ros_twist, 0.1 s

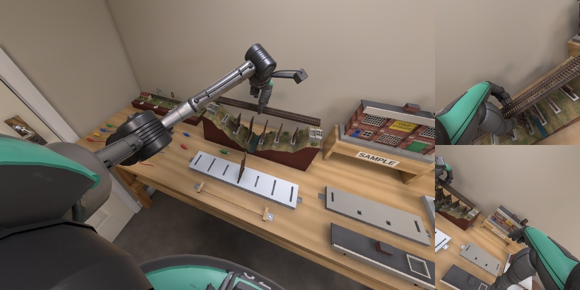R 392 -306 1268, 0 0 -100, 100 0 0, 96, tips 15 -12 123, 21 106 124, 4 106 125, -13 107 122, -28 104 102. L 617 96 1088, 1 1 -100, -100 0 -1, 30, tips 15 -25 125, 23 -69 126, 7 -70 125, -10 -42 56, -22 -42 52. Base. Head 24 46. Camera 82 32 1437, 62 28 -73, 41 -91 -1

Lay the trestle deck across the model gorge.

right_twist: {linear: {x: 0.000, y: 0.000, z: 0.000}, angular: {x: 0.00, y: 0.00, z: 0.00}}
right_gripper: {position: 0.096}
right_thumb: {thumb_x: 0.000, thumb_y: 0.000, thumb_z: 0.000}
right_index: {index_x: 0.000, index_y: 0.000, index_z: 0.000}
right_middle: {middle_x: 0.000, middle_y: 0.000, middle_z: 0.000}
right_ring: {ring_x: 0.000, ring_y: 0.000, ring_z: 0.000}
right_little: {little_x: 0.000, little_y: 0.000, little_z: 0.000}
left_twist: {linear: {x: 0.001, y: -0.011, z: -0.045}, angular: {x: 0.10, y: 0.02, z: 0.00}}
left_gripper: {position: 0.015}
left_thumb: {thumb_x: 0.000, thumb_y: 0.000, thumb_z: 0.000}
left_index: {index_x: 0.000, index_y: 0.000, index_z: 0.000}
left_middle: {middle_x: 0.000, middle_y: 0.000, middle_z: 0.000}
left_ring: {ring_x: 0.000, ring_y: 0.000, ring_z: 0.000}
left_little: {little_x: 0.000, little_y: 0.000, little_z: 0.000}
cmd_vel: {linear: {x: 0.000, y: 0.000}, angular: {z: 0.00}}
head: {pan: 0.00, tilt: 0.00}
